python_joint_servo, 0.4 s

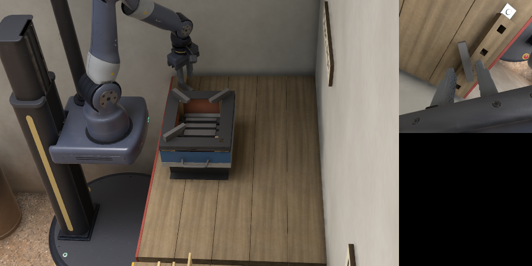R joints -42 22 112 2 47 80, 302 225 99, -1 2 -100, -64 -77 -1, 32. Torso joints 410. Base. Camera 641 -1453 1465, -13 71 -69, 99 11 -8
arm.servo_j([-0.730, 0.375, 1.951, 0.034, 0.812, 1.404])
arm.gripper.move(0.032)
torso.move(0.410)
base.move(0.000, 0.000, 0.000)

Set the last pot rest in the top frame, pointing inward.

arm.servo_j([-0.768, 0.403, 1.953, 0.043, 0.778, 1.522])
